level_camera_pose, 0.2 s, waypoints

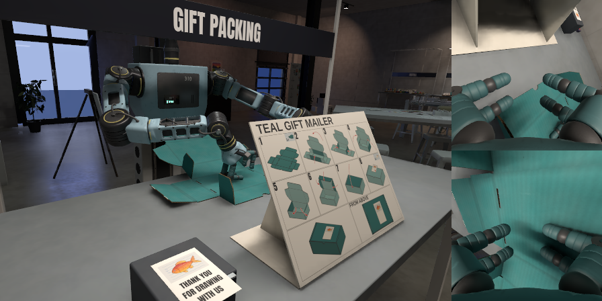R 77 334 940, 45 83 34, -65 56 -51, 39, tips 19 -28 112, 19 27 111, -19 27 111, -19 -27 111. L 213 272 815, -30 58 -76, -80 -58 -12, 39, tips 19 27 112, 19 -28 112, -19 -27 111, -19 27 112. Base. Camera 349, 1 26 97, 100 -3 0
R519584485545583534435556449039t500500500i500500500m500500500r500500500 L553568454470558424420442488039t500500500i500500500m500500500r500500500 B500500500

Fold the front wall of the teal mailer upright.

R519586485545582535435557449043i500510502m500515505r500500501 L552571455470558424419442488039t500499500r500501500
